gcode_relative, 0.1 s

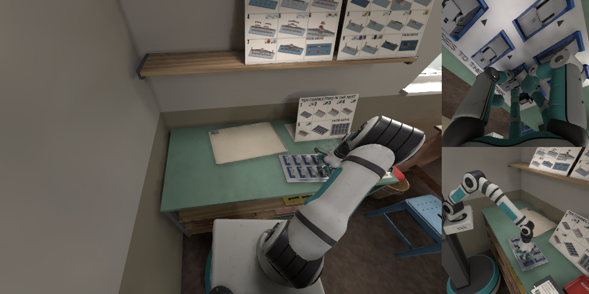R 486 -420 32, -2 4 -100, 5 -100 -4, 22, tips 0 -18 147, 25 -8 108, 11 16 148, -12 16 147, -25 -9 108. Base. Camera 19 186 794, 64 1 -77, 1 -100 0

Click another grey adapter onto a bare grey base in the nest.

G91 G1 X0.0 Y0.0 Z0.0 A0.0 B0.0 C0.0 S39.6
M100 (thumb) 0.0 1.5 -2.7
M100 (middle) 0.0 1.1 -1.0
M100 (ring) 0.0 1.1 -0.6
